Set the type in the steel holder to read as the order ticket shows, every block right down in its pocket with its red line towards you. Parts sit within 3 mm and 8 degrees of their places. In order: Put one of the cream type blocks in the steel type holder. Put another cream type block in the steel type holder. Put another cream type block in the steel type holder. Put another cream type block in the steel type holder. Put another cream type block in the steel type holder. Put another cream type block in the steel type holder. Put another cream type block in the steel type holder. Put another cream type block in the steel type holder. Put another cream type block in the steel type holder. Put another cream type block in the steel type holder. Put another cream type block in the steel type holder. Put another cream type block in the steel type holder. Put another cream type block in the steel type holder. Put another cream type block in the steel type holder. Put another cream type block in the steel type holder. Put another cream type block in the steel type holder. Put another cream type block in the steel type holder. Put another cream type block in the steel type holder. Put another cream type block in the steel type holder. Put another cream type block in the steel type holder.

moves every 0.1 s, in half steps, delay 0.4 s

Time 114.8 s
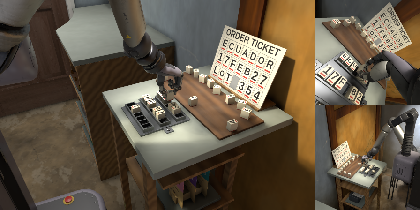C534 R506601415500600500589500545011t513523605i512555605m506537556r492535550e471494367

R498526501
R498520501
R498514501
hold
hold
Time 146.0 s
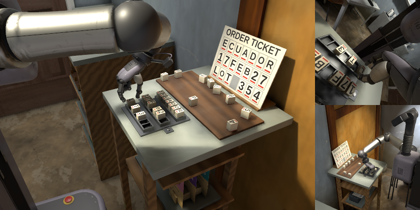C534 R476603418500600500409500459020t512516605i513562605m505537559r492534552e489534362

R592498463494618502500
R595500460494622502500
R597498459494624502500
R598498458495624504500
R598498458496624505500
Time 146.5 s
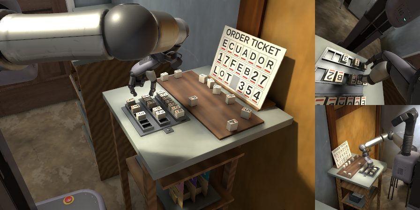C534 R490599412499600497401500516021t512516605i513563605m505537562r492534555e487534348

R597498459496624505500e469502434
R597498459496624505500e468500439
R598498458498624507500e471502447
R597498456500624507500
R597500456502624506500
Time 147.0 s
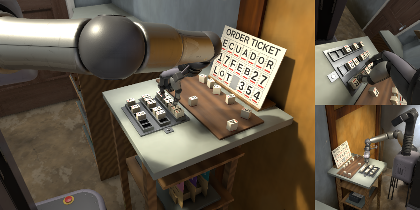C534 R509599404493600496448500585021t512516605i513563605m505537562r492534555e482533333

R595502458502624506500
R594506459504624505500
R592510460504622505500
R584514463505612504500
R574514469504598502500
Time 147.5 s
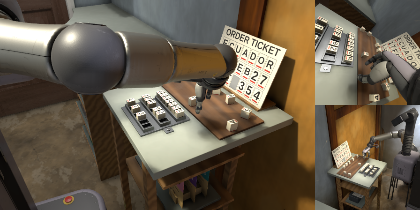C534 R529599395488599504530500595021t512516605i513563605m505537562r492534555e477532325

R555510477504574499500e515446551
R538504484502550499500e512460543
R519502491502528499500e507478527
Re503488515
R502498499
